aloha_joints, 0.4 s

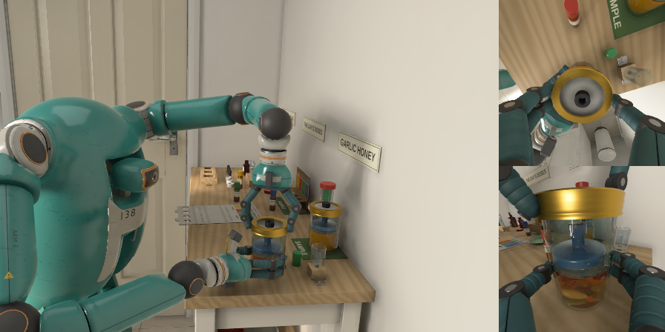R joints 35 45 -47 110 -131 8 -91, 483 0 45, 54 84 -11, 84 -54 1, 73, tips 0 -46 145, 12 45 147, -12 45 147. L joints 106 34 -79 81 -79 88 67, 485 1 129, 0 0 -100, 100 -4 0, 79, tips 0 49 145, 12 -47 146, -12 -46 146. Torso joints 476. Base. Camera 608 -835 466, -20 95 -23, 98 22 4
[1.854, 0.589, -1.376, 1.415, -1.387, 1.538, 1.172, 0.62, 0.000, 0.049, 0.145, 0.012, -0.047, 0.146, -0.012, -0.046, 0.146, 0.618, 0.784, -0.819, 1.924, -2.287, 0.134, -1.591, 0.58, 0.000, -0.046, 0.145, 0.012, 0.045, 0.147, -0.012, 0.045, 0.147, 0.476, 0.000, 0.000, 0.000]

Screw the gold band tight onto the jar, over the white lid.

[1.827, 0.589, -1.339, 1.428, -1.423, 1.558, 0.439, 0.51, 0.000, 0.000, 0.130, 0.012, -0.007, 0.137, -0.012, -0.006, 0.137, 0.624, 0.787, -0.824, 1.924, -2.285, 0.132, -1.591, 0.47, 0.000, 0.002, 0.130, 0.012, 0.005, 0.137, -0.012, 0.005, 0.137, 0.476, 0.000, 0.000, 0.000]
